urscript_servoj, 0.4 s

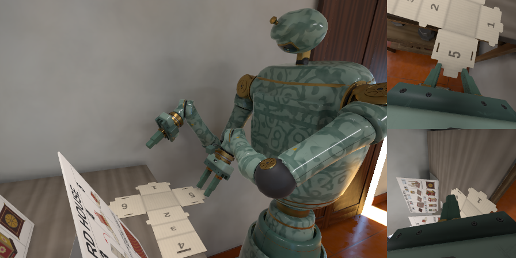R joints 19 11 5 132 57 -104 -76, 527 -241 926, 78 23 -59, -49 -36 -79, 0. L joints 68 -4 -99 106 74 -130 -26, 370 -87 798, 53 -1 -85, -2 -100 0, 48. Torso joints 267. Base. Camera 730 527 1205, -43 -87 -26, -90 43 7
servoj([0.3267, 0.1956, 0.0805, 2.3012, 1.0023, -1.8176, -1.3235]) # right
rq_move(255) # right
servoj([1.1920, -0.0690, -1.7325, 1.8563, 1.2901, -2.2734, -0.4584]) # left
rq_move(144) # left
set_torso([0.267])
set_base([0.000, 0.000, 0.0000])

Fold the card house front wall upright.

servoj([0.0500, 0.1513, 0.0754, 2.3918, 0.8616, -1.5785, -1.4976]) # right
servoj([1.2190, 0.0636, -1.6073, 1.8959, 1.1844, -2.0566, -0.5646]) # left
rq_move(237) # left
set_torso([0.266])
